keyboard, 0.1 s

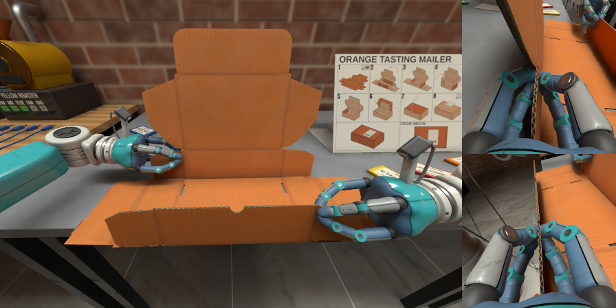R 141 200 147, -98 18 -1, 14 83 54, 1, tips 0 -6 122, 7 0 122, 0 8 122, -6 0 122. L -126 202 298, 98 17 5, 16 -77 -61, 0, tips 0 5 123, 8 0 123, 0 -8 121, -6 0 123. Base. Head 0 33. Camera 1045, 0 54 84, 100 0 0

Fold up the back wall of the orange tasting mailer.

R> a1 f3 w6 k7 e4 l2 x1 L> a1 s1 i1 x1 index 0 1 -1
